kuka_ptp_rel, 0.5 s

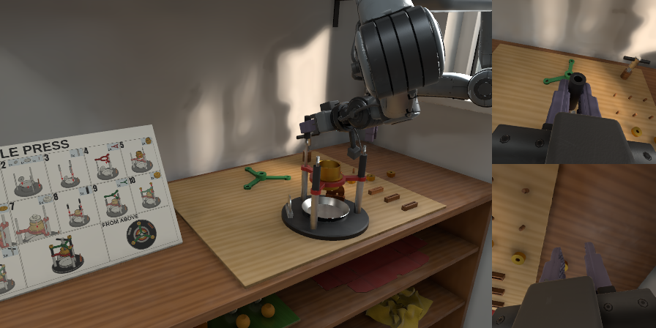R joints -13 3 -8 106 25 -93 -44, 350 -240 118, 0 0 -100, 46 -89 0, 30. L joints -52 25 -43 125 49 4 -1, 224 160 241, 93 0 -38, 0 -100 0, 16. Torso joints 656. Base. Camera -520 795 505, 80 -48 -36, -51 -86 -1

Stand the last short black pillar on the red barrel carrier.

L: PTP_REL {A1 0.61, A2 -0.44, A3 0.21, A4 -1.71, A5 -0.23, A6 0.60, A7 0.81}
L: GRIP(0.3)
